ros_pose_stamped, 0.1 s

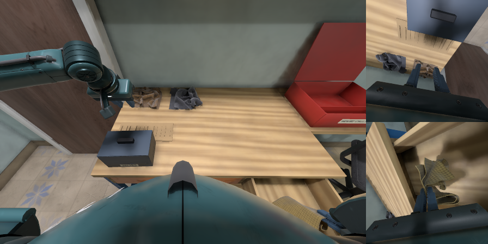R 153 -445 793, 58 1 -81, -81 1 -58, 5. L 464 204 987, 43 1 -90, -1 100 0, 32. Base. Head 0 49. Camera 107 0 1296, 66 0 -75, 0 -100 0
right_pose: {position: {x: 0.1529, y: -0.4450, z: 0.7934}, orientation: {x: -0.671, y: 0.675, z: -0.211, w: 0.221}}
right_gripper: {position: 0.0054}
left_pose: {position: {x: 0.4643, y: 0.2043, z: 0.9874}, orientation: {x: -0.005, y: 0.976, z: 0.002, w: 0.219}}
left_gripper: {position: 0.0319}
base: {forward: 0.0000, left: 0.0000, turn_left: 0.000}
head: {pan: -0.001, tilt: 0.851}

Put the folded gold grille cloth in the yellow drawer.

right_pose: {position: {x: 0.1505, y: -0.4444, z: 0.7935}, orientation: {x: -0.674, y: 0.677, z: -0.203, w: 0.215}}
right_gripper: {position: 0.0072}
left_pose: {position: {x: 0.4643, y: 0.2041, z: 0.9874}, orientation: {x: -0.005, y: 0.976, z: 0.002, w: 0.219}}
